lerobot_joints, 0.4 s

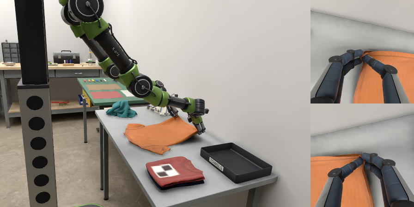R joints 1 30 45 60 -62 56, 733 -128 861, 47 16 -87, 0 -98 -17, 0, tips 0 -6 143, 12 7 145, -12 6 145. L joints 5 30 45 60 -65 54, 732 165 861, 47 -15 -87, 0 -98 17, 0, tips 0 8 143, 12 -7 145, -12 -7 145. Torso joints 733. Base. Camera -50 -1193 1372, 40 88 -27, 91 -40 5
{"right_j1.pos": 1.2, "right_j2.pos": 30.3, "right_j3.pos": 44.9, "right_j4.pos": 59.7, "right_j5.pos": -61.6, "right_j6.pos": 56.3, "right_grip.pos": 0, "right_thumb_x.pos": 0.0, "right_thumb_y.pos": -6.4, "right_thumb_z.pos": 142.8, "right_index_x.pos": 11.5, "right_index_y.pos": 6.8, "right_index_z.pos": 145.4, "right_middle_x.pos": -11.5, "right_middle_y.pos": 6.3, "right_middle_z.pos": 145.3, "left_j1.pos": 5.1, "left_j2.pos": 30.4, "left_j3.pos": 44.7, "left_j4.pos": 59.6, "left_j5.pos": -64.6, "left_j6.pos": 54.3, "left_grip.pos": 0, "left_thumb_x.pos": 0.0, "left_thumb_y.pos": 7.5, "left_thumb_z.pos": 142.6, "left_index_x.pos": 11.5, "left_index_y.pos": -6.8, "left_index_z.pos": 144.9, "left_middle_x.pos": -11.5, "left_middle_y.pos": -6.8, "left_middle_z.pos": 145.4, "t1.pos": 733.1, "forward.pos": 0.0, "left.pos": 0.0, "turn_left.pos": 0.0}

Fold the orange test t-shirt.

{"right_j1.pos": 1.2, "right_j2.pos": 30.8, "right_j3.pos": 43.7, "right_j4.pos": 59.9, "right_j5.pos": -61.3, "right_j6.pos": 55.8, "right_grip.pos": 0, "right_thumb_x.pos": 0.0, "right_thumb_y.pos": -0.1, "right_thumb_z.pos": 139.8, "right_index_x.pos": 11.5, "right_index_y.pos": 0.4, "right_index_z.pos": 143.0, "right_middle_x.pos": -11.5, "right_middle_y.pos": 0.7, "right_middle_z.pos": 142.1, "left_j1.pos": 5.0, "left_j2.pos": 31.0, "left_j3.pos": 43.6, "left_j4.pos": 59.8, "left_j5.pos": -64.3, "left_j6.pos": 53.9, "left_grip.pos": 0, "left_thumb_x.pos": 0.0, "left_thumb_y.pos": 2.9, "left_thumb_z.pos": 140.6, "left_index_x.pos": 11.5, "left_index_y.pos": -2.6, "left_index_z.pos": 143.1, "left_middle_x.pos": -11.5, "left_middle_y.pos": -2.2, "left_middle_z.pos": 143.5, "t1.pos": 733.1, "forward.pos": -0.3, "left.pos": 0.0, "turn_left.pos": 0.0}
